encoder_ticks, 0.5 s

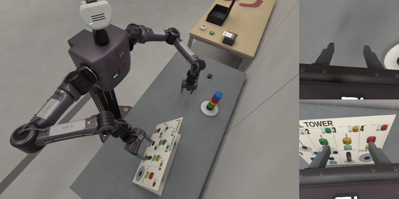R joints 116 82 -110 131 -59 -18 -57, 499 -268 1122, 63 13 -76, 20 -98 0, 85. L joints 59 56 -71 84 -81 -16 47, 487 333 894, 0 0 -100, 92 39 0, 65. Torso joints 813. Base. Camera 607 -457 1937, -27 46 -85, 85 53 3
3365,2979,799,3538,1375,1849,1404,85,2720,2683,1242,3004,1130,1867,2578,65,813,0,0,2048

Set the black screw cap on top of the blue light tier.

3365,2983,799,3539,1375,1850,1403,85,2720,2683,1242,3006,1129,1867,2581,65,813,37,135,2050
